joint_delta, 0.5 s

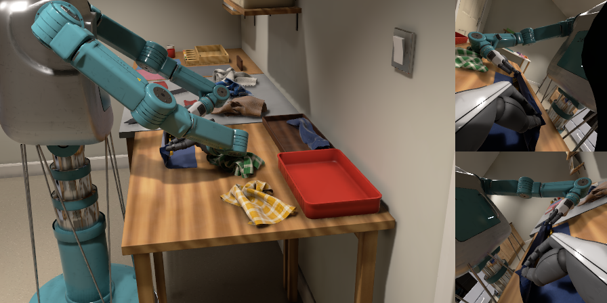R joints 50 18 -69 40 124 -105 -45, 316 -124 53, -96 8 -27, 8 100 0, 0, tips 16 40 123, 19 54 125, 6 45 63. L joints 57 5 -66 17 110 -115 -59, 336 123 54, -94 7 -34, 7 100 0, 0, tips 15 -39 125, 16 -53 126, 7 -45 63. Torso joints 343. Base. Camera 225 -1583 603, 17 92 -37, 98 -19 -3

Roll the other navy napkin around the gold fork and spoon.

R509490495478490496485501t501517493i501484493m500500500 L508485521472462499475500t502479491i504523490m500500500 B500500500
